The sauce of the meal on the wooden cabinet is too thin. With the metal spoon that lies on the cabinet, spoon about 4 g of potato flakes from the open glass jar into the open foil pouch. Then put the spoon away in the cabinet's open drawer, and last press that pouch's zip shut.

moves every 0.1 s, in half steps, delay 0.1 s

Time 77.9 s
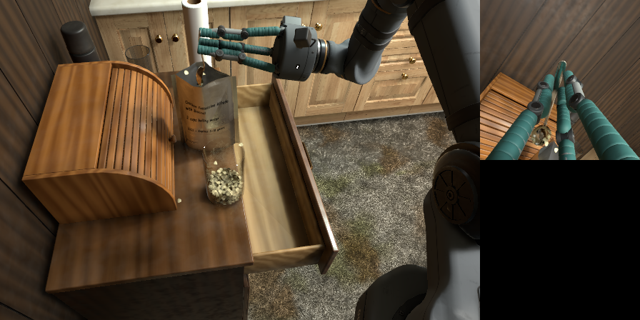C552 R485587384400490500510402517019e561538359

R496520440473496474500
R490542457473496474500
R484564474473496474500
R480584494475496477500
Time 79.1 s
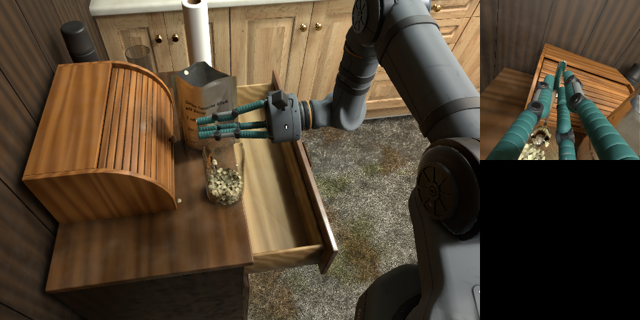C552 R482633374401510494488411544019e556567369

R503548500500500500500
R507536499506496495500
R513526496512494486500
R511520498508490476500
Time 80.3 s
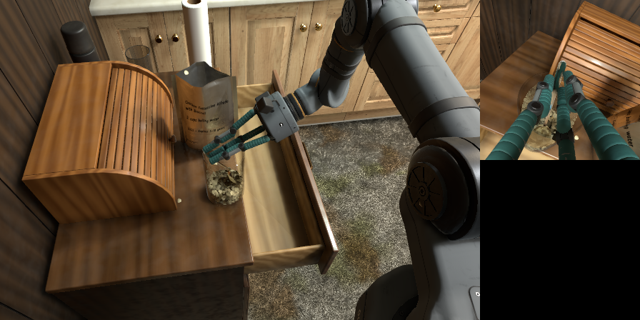C552 R485650373415544471448422535019e551564369

R493482496502498490500
R485478492505498485500
R475474491508500479500
R466476488511500471500
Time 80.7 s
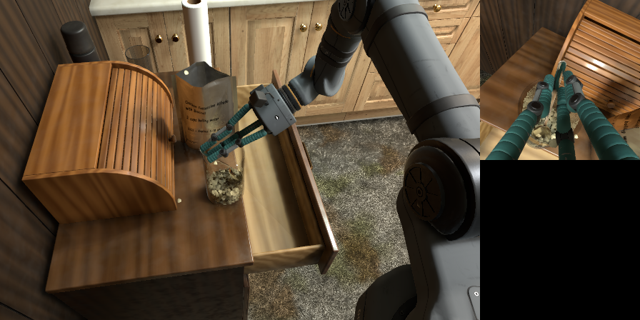C552 R483647372418550471442425533019e548557368

R464482485512500466500
R462488486512498464500
R464492488512498464500
R466498488512500464500
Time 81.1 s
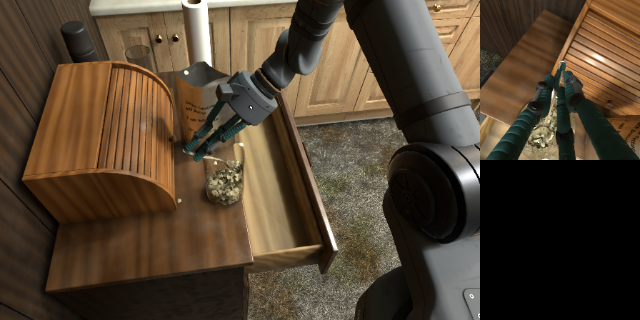C552 R476643369433571476426439527019e534539359

R469502488512500464500
R469504488512500464500
R468508489514500462500
R469512491514500462500
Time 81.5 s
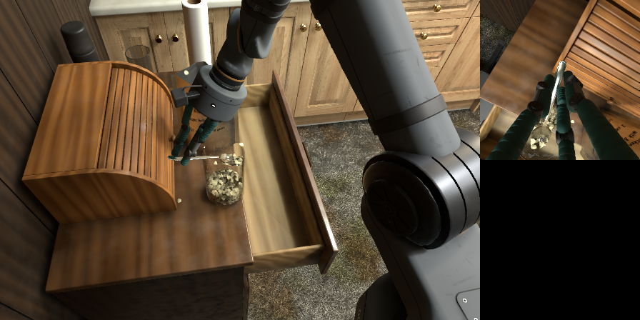C552 R469643366455588483411459522019e519530348

R472514491512500464500
R476510492514500465500
R483504494512500466500
R490496495511502473500
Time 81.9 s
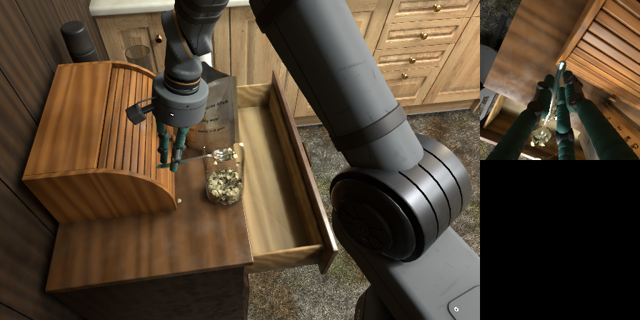C552 R462645364480598493403482518019e502530338

R496492498508502482500
R503492500
R503498500500500497500
hold
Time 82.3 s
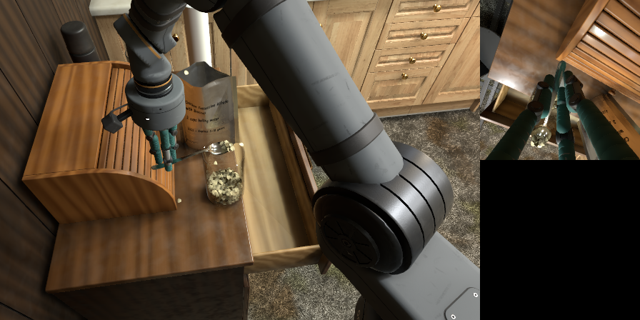C552 R461643364494600499402494518019e495530333

R500500500
hold
hold
R500490500500496497500
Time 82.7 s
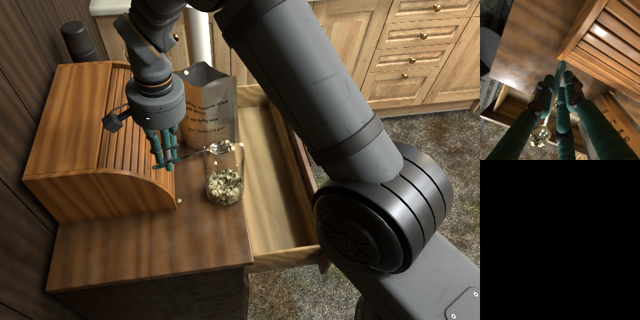C552 R461644364494600498402495518019e495530333

R499476501502492496500
R497454503503486492500
R495438510506480489500
R492432521505474487500
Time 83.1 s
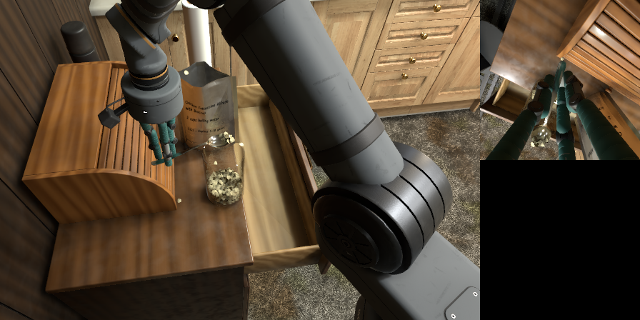C552 R461638364497600499401498512019e495528331

R489436532506470489500
R483454549504468493500
R480470563502468496500
R477486571500468500500
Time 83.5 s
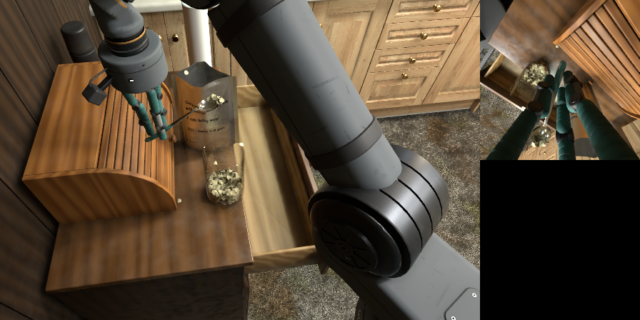C552 R458625371504600504401505490019e493528330

R476496574501470507500
R479496569501474518500
R484488559499478528500
R490480542496486534500
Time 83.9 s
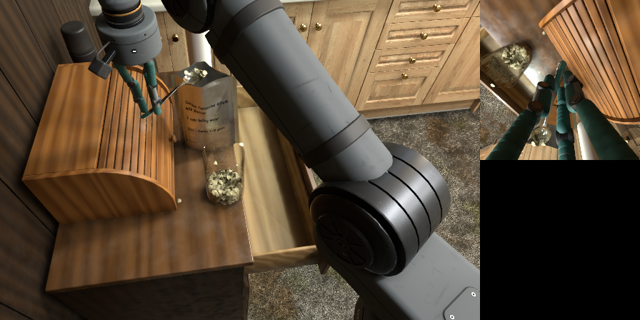C552 R453622386499600504405500468019e492539339

R496476525493492537500
R502474511492496538500
R507474504490500539500
R511476503492500541500
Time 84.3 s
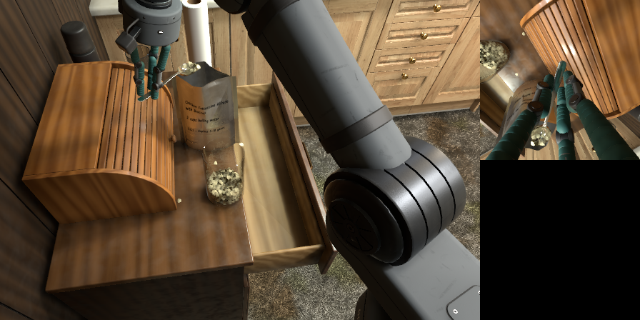C552 R452618392473596498411474461019e504536345

R514478503492500541500e577480515
R518478502493502539500
R521480502493502539500
R523484504493500539500
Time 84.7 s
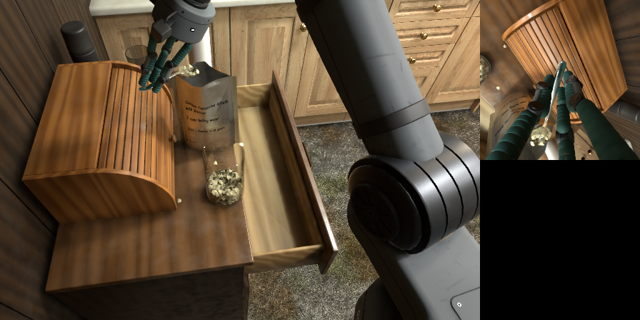C552 R455613393446584493423448463019e519531348

R523486504493500539500
R525488506493500539500
R528488507493500539500
R530490505495500538500
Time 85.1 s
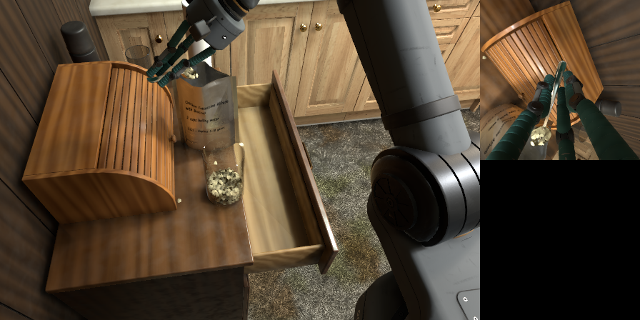C552 R460610394424564490442426466019e532532354

R528492504495500538500
R528492504495500538500
R531494507495500538500
R534496507495500538500
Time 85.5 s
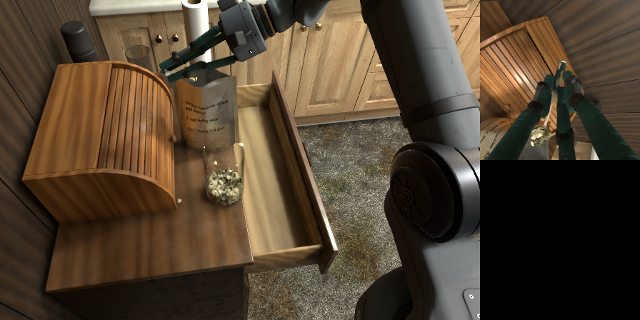C552 R466608395409539488466411469019e543540361

R534498507495500538500
R532500505495500538500
R532502505496500539500
R532504505495500538500
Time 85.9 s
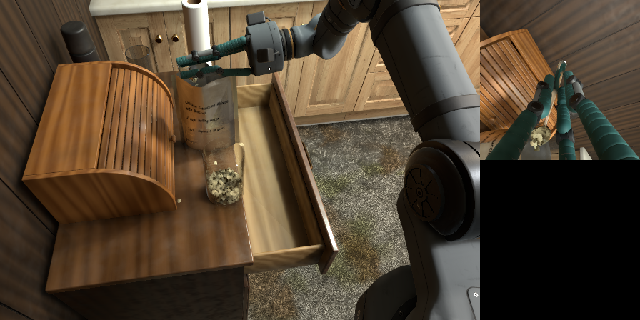C552 R473607396401511487493404473019e551555367

R532506505493500539500
R534510504493500539500
R531512504495502538500
R528512507496502537500
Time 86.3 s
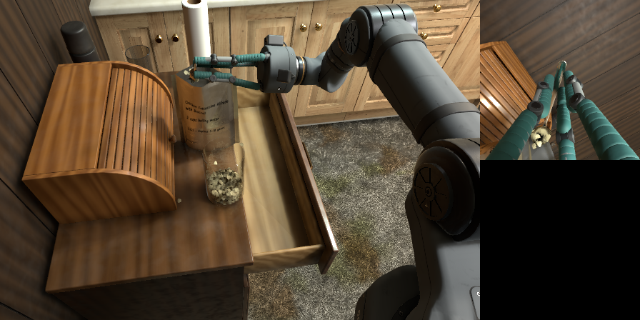C552 R481609398403481487522405477019e556578370

R524512505495504535500
R517508503495504527500
R510504502497502517500
R506502500
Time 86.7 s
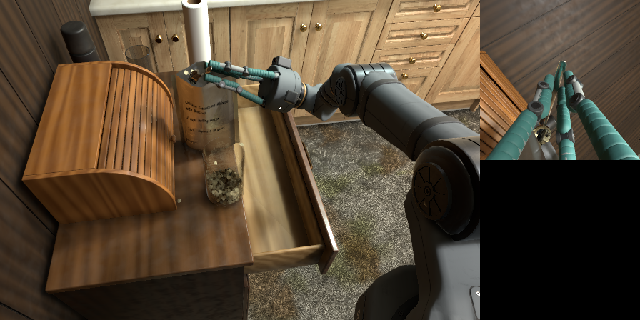C552 R486611399410457490544413480019e556600366

R503500500500502503500
hold
R500500500
hold
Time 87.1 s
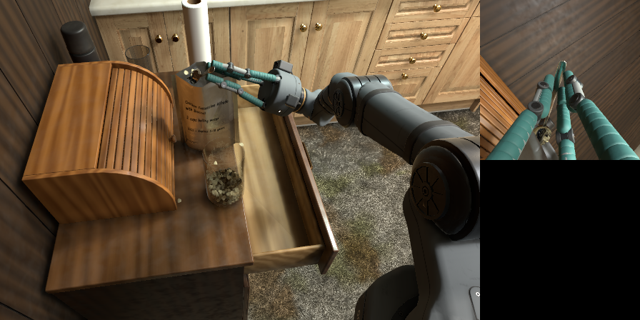C552 R487611399412454491547414480019e556604364

hold
hold
hold
hold
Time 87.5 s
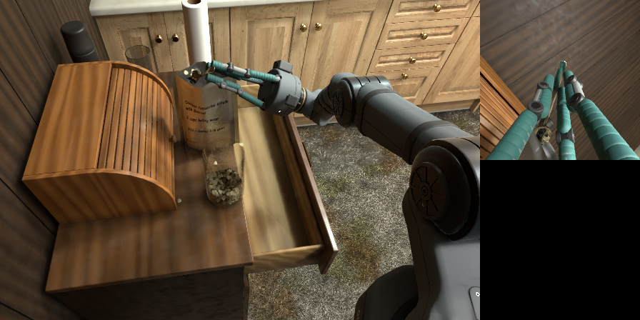C552 R487611399412454490547414480019e556604364

hold
R499488501499496496500
R499472501495494491500
R499454501492490483500
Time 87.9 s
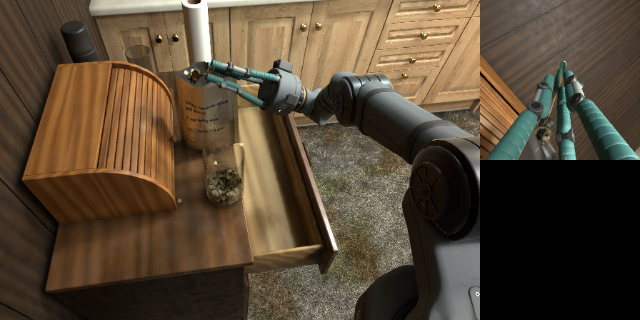C552 R487610399411455490546414481019e556602365

R500440497488484476500
R500436489487480471500
R501440477484480471500
R503450465484480471500
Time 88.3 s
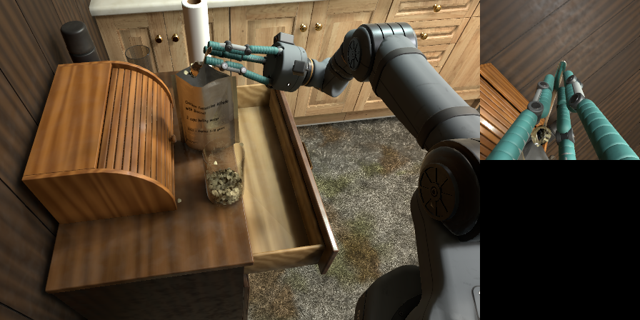C552 R486599398406469484532406493019e558578370

R504458455485480473500
R505466444485480473500
R505474435484480471500
R504484431485478470500
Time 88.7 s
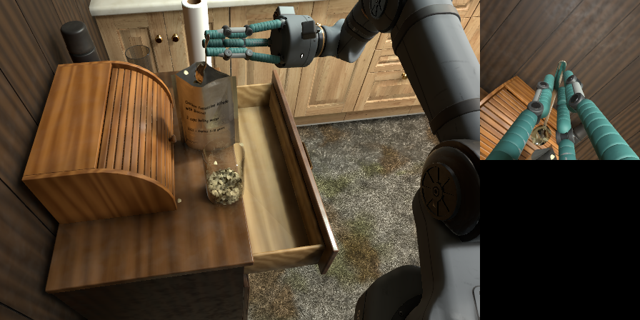C552 R487589388404488474510401508019e560556367

R502496432485478470500
R498512439484480471500
R493526446484480471500
R486544459484478471500
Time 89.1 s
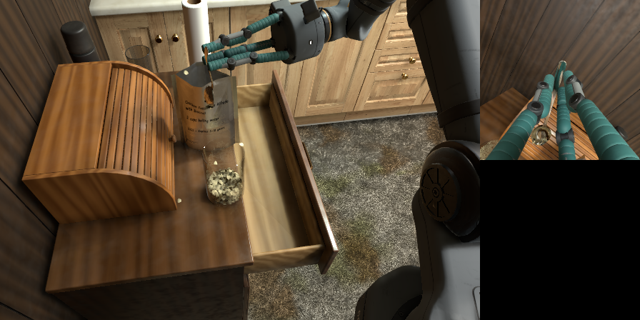C552 R488588374408506461485403520019e559542362

R481560471484480471500
R479580487485482473500
R479594498487486477500
R486602505490492490500
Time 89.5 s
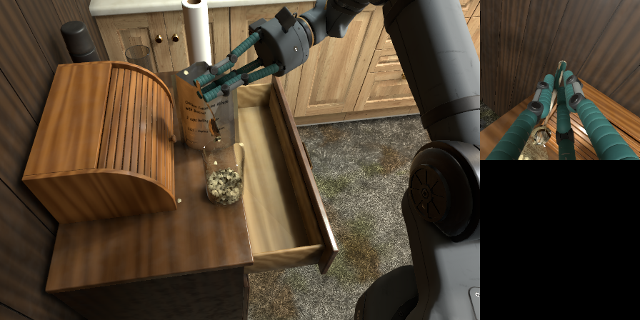C552 R484601367419519445461412527019e551547364

R497604508496500501500
R504602510497502506500
R507594510498504504500
R505584506498504504500
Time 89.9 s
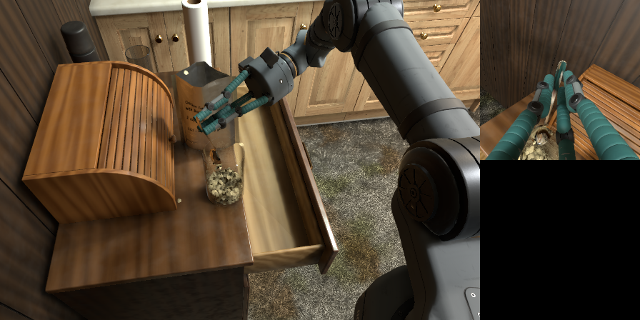C552 R483624368422518440457415531019e547570370

R505576506498502504500
R507562507497502506500
R507550507
R504538504506502495500
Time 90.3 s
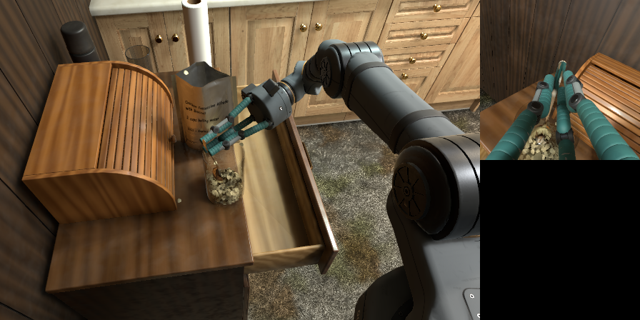C552 R484640369421513440460414533019e548593368

R501530501513500485500
R504524504518500478500
R505520506518500475500
R507514504516500476500
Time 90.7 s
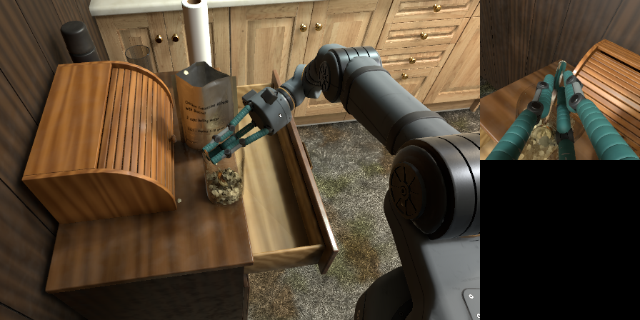C552 R485647370422525443453416527019e547590369

R506510503513500482500e496446504
R501504501510500485500e496458501
R501500501509500489500
R497492497507500490500
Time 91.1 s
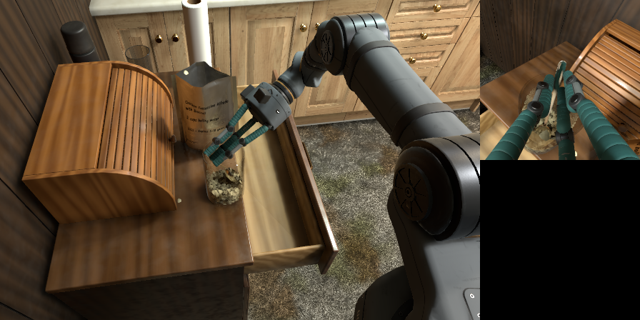C552 R486650371427541446442421519019e546577370

R492484494506500492500
R485476490510498488500
R479472484513498482500
R474476478518498475500
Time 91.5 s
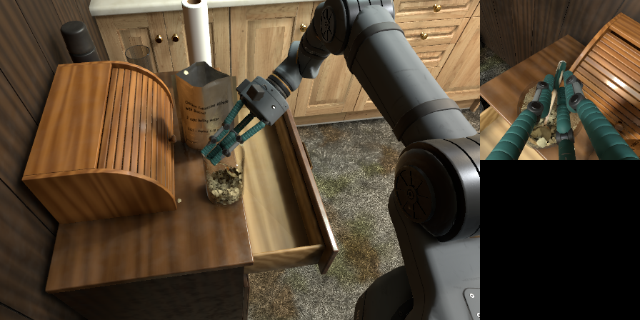C552 R484647370430550449436425514019e543565369

R468482475521500470500
R467488476522500468500
R471494478524498470500
R472498479524498470500
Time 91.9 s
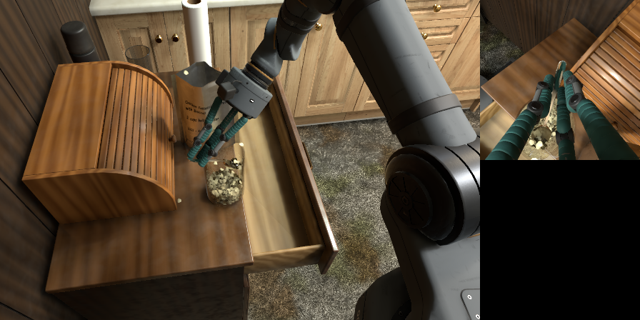C552 R477643365443571458421439504019e532545360

R474502481522500468500
R474506481522500468500
R474508478522500468500
R475512479522500468500
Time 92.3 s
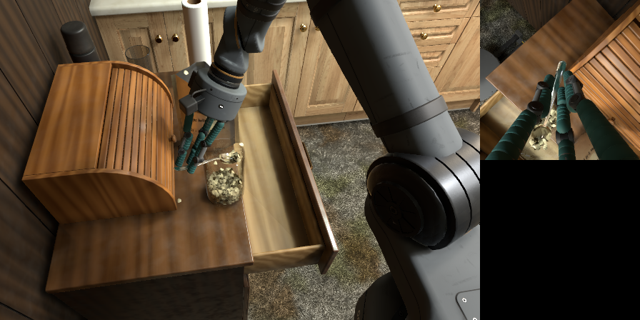C552 R472643360462588472409459495019e519533348

R476514484522500468500
R481508488524500470500
R485502490522500471500
R490494493516500479500
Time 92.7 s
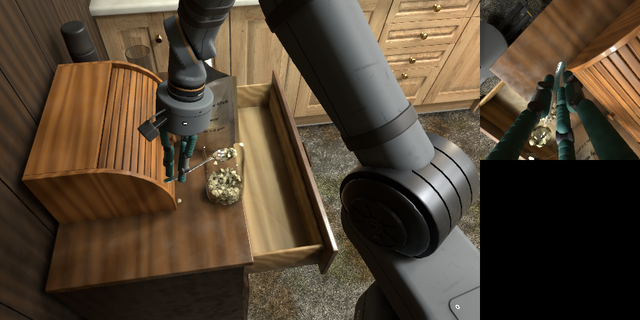C552 R467645356483598488402482490019e504528337

R496490496510500485500
hold
hold
R501500501
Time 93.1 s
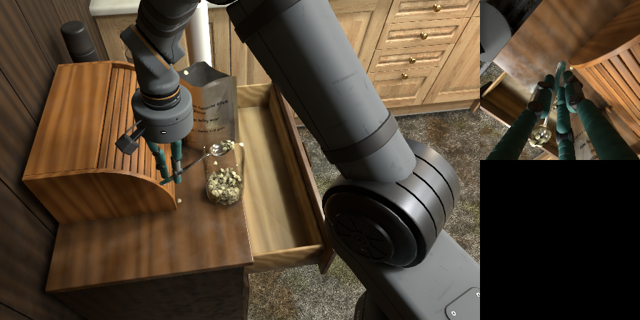C552 R465644355495600497401495489019e498527330

hold
hold
hold
R500490503503498497500
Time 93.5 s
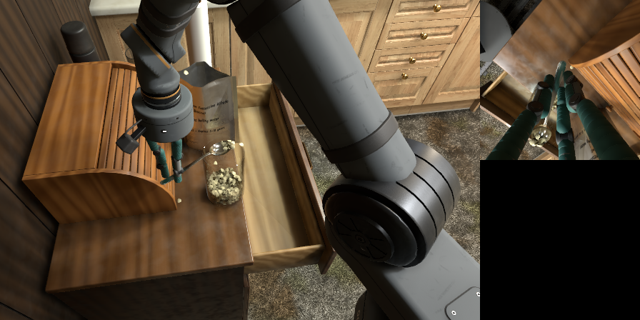C552 R465644355495600496401494489019e498527331

R500476506504496496500
R497458511504494493500
R494444520507492490500
R489438532507488490500
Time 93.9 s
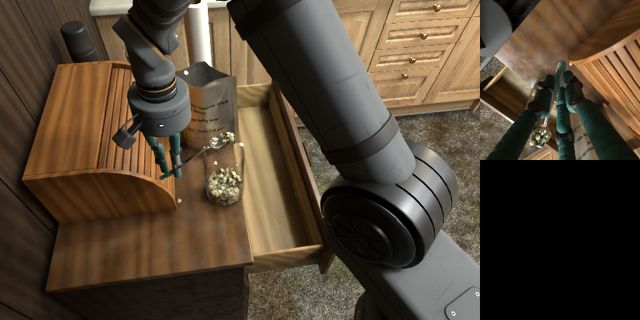C552 R465637357498600499401498485019e498523327

R486440541507486490500
R483452552506488492500
R478466559504488496500
R474480566501486499500
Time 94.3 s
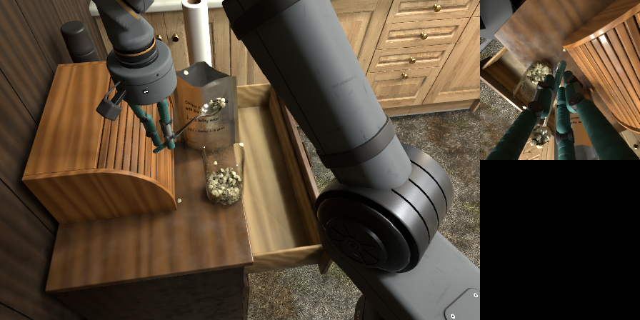C552 R462626365504600504403505477019e497524327

R472492570501488501500
R472498573501488504500
R471496571500488511500
R474490566499488523500
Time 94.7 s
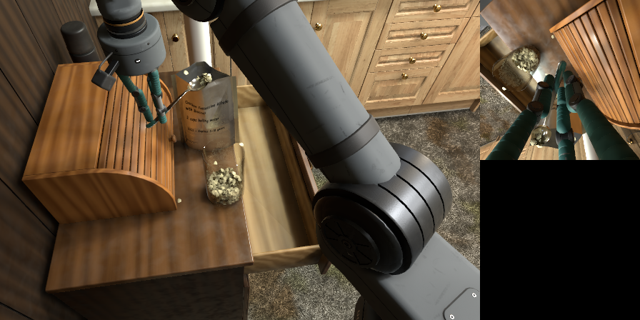C552 R456623380504600504405505468019e493534335

R480484557499490531500
R489476538496494537500
R497472520490498539500
R503472509490500539500
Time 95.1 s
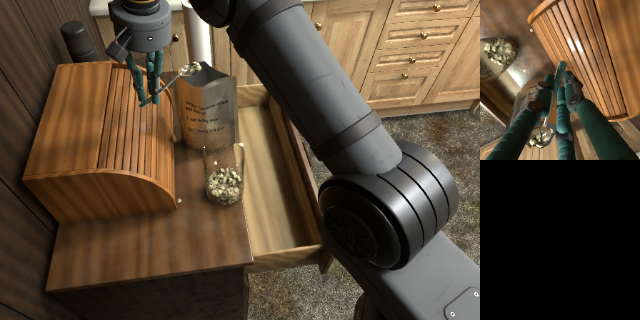C552 R452619392480598500410481461019e502538345

R507474504493500539500
R513476502493500539500
R516478502492500538500
R518480502492502538500
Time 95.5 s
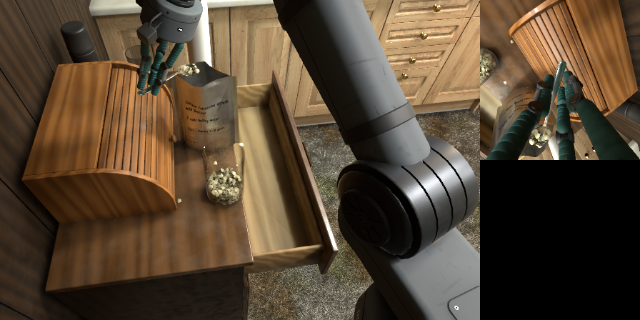C552 R453615393456589495418457462019e514532347

R520482503495502538500
R523484504495500538500
R524484505495500538500
R525486506495500538500e563520529
